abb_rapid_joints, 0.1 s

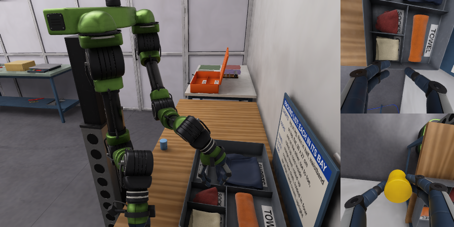R joints 51 -3 126 -16 -85 -158, 305 -549 244, 0 0 -100, -22 97 0, 39, tips 0 -28 145, 12 25 146, -12 29 146. L joints -58 37 70 -38 -81 -124, 496 -283 262, 10 0 -99, 99 1 10, 30, tips 0 24 145, 12 -23 147, -12 -23 146. Torso joints 752. Base. Camera 517 -935 849, -24 87 -42, 97 25 -5
T_ROB_R: MoveAbsJ [51.4,-3.1,125.8,-16.3,-85.4,-158.5], vmax, fine, tool0;
T_ROB_R: g_MoveTo 38.6;
T_ROB_R: Set_thumb [0.0,-28.5,145.0];
T_ROB_R: Set_index [11.5,25.4,145.7];
T_ROB_R: Set_middle [-11.5,29.0,145.8];
T_ROB_L: MoveAbsJ [-57.8,36.7,70.2,-38.5,-80.9,-124.2], vmax, fine, tool0;
T_ROB_L: g_MoveTo 30.2;
T_ROB_L: Set_thumb [0.0,24.2,145.3];
T_ROB_L: Set_index [11.5,-22.9,146.6];
T_ROB_L: Set_middle [-11.5,-23.4,146.4];
Set_torso [752.1];
Set_base [0.0,0.0,0.0];

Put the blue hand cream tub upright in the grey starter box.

T_ROB_R: MoveAbsJ [52.1,-3.8,127.0,-15.8,-85.5,-159.0], vmax, fine, tool0;
T_ROB_R: g_MoveTo 24.1;
T_ROB_R: Set_thumb [0.0,-9.6,139.1];
T_ROB_R: Set_index [11.5,14.4,142.7];
T_ROB_R: Set_middle [-11.5,10.9,140.1];
T_ROB_L: MoveAbsJ [-58.2,35.9,72.0,-38.8,-81.7,-124.5], vmax, fine, tool0;
T_ROB_L: g_MoveTo 30.1;
T_ROB_L: Set_thumb [0.0,24.5,145.2];
T_ROB_L: Set_index [11.5,-22.8,146.7];
T_ROB_L: Set_middle [-11.5,-23.1,146.4];
Set_base [-27.5,9.8,0.1];
